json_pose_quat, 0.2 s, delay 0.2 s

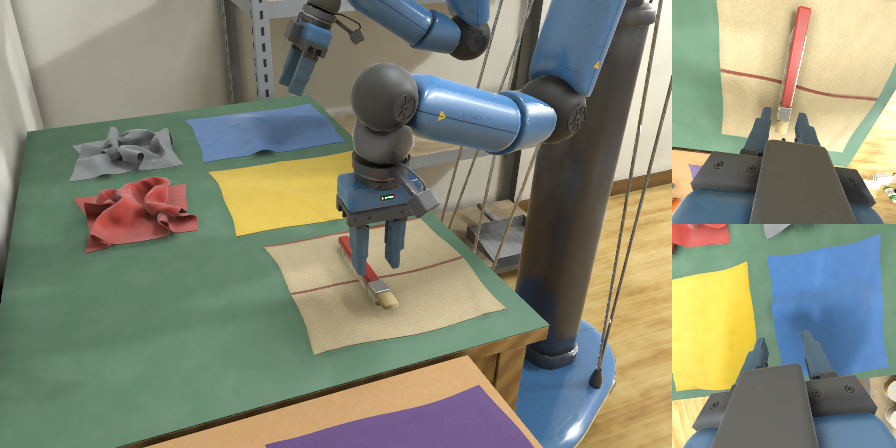R 413 -233 930, 43 0 -90, 0 -100 0, 50. L 473 306 860, 0 -5 -100, -100 4 -1, 36. Base. Camera 762 927 1312, -30 -81 -50, -93 36 -2
{"right": {"position": [0.413, -0.233, 0.930], "rotation": [0.000, 0.976, 0.000, 0.218], "gripper": 0.050}, "left": {"position": [0.473, 0.306, 0.860], "rotation": [0.017, 0.693, -0.720, 0.021], "gripper": 0.036}, "base": [0.000, 0.000, 0.000]}

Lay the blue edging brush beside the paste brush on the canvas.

{"right": {"position": [0.416, -0.234, 0.907], "rotation": [0.001, 0.987, 0.000, 0.164], "gripper": 0.047}, "left": {"position": [0.477, 0.218, 0.866], "rotation": [0.061, 0.695, -0.713, 0.067], "gripper": 0.039}}
